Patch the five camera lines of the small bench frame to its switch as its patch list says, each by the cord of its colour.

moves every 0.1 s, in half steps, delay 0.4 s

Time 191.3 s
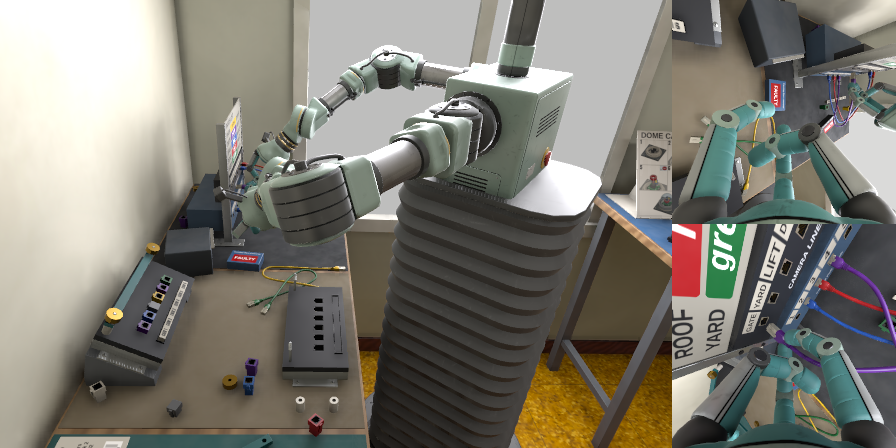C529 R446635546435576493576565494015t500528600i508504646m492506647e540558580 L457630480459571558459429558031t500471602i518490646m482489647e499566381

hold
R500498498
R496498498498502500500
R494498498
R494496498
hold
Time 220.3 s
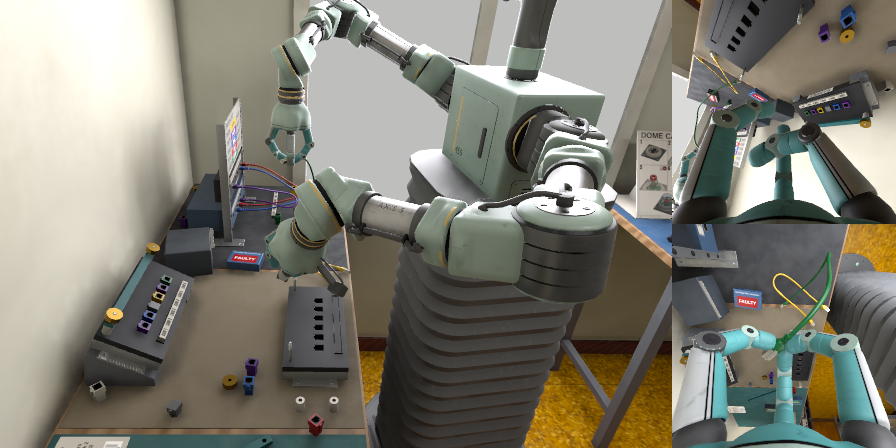C529 R479604513500600500590500456008t500481632i508505632m493505632e506526575 L484617416469582549473542413031t500471602i518490646m482489647e562559350

R486454496
R488458498
R490466498
R494476500
hold
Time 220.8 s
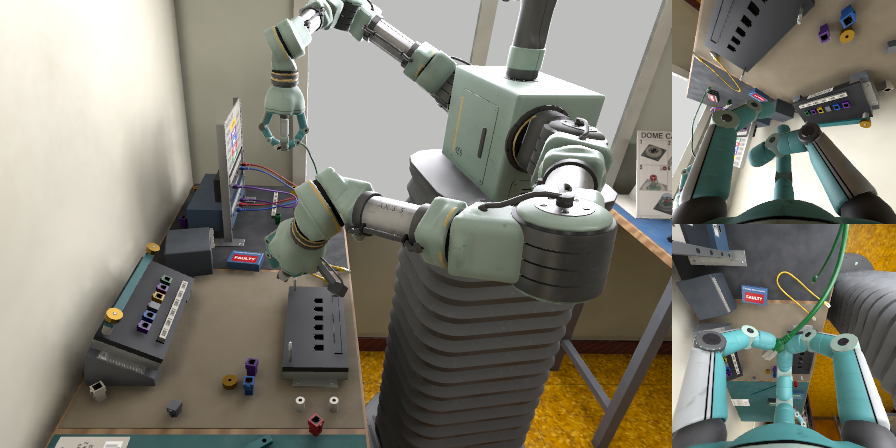C529 R475595512500600500590500456008t500481632i508505632m493505632e508521573 L484617416469582549473542413031t500471602i518490646m482489647e562559350

hold
hold
hold
hold
hold
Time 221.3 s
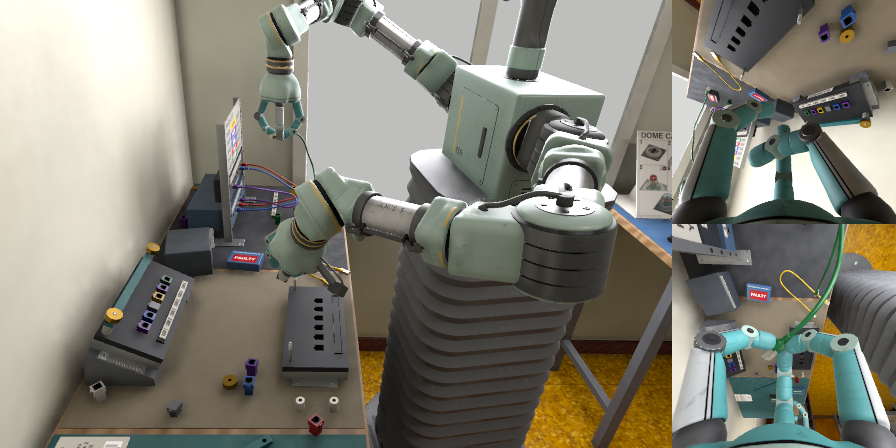C529 R473589511500600500590500456008t500481632i508505632m493505632e509518571 L484617416469582549473542413031t500471602i518490646m482489647e562559350

hold
hold
hold
hold
hold
